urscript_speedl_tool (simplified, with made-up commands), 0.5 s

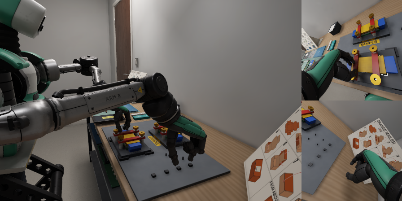R 87 255 425, 1 100 1, 91 -2 41, 17, tips 15 24 124, 15 69 126, 6 44 74, -10 40 66, -21 39 60. L -130 317 778, 0 100 -1, -58 -1 -82, 21, tips 19 -34 123, 24 -69 126, 7 -70 126, -10 -40 66, -21 -39 60. Base. Camera 400, 0 23 97, 100 -1 0

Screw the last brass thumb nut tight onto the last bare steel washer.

right: speedl(in_tool([0.000, 0.000, 0.000, 0.00, 0.00, 0.00]), a=5)
right: rq_move(209)
right: set_thumb([0.000, 0.000, 0.000])
right: set_index([0.000, 0.000, 0.000])
right: set_middle([0.000, 0.000, 0.000])
right: set_ring([0.000, 0.000, 0.000])
right: set_little([0.000, 0.000, 0.000])
left: speedl(in_tool([-0.026, 0.032, -0.023, 0.00, 0.00, 0.00]), a=5)
left: rq_move(168)
left: set_thumb([-0.009, 0.008, 0.002])
left: set_index([0.000, 0.000, 0.000])
left: set_middle([0.000, 0.000, 0.000])
left: set_ring([0.000, 0.000, 0.000])
left: set_little([0.000, 0.000, 0.000])
set_base([0.000, -0.001, -0.001])
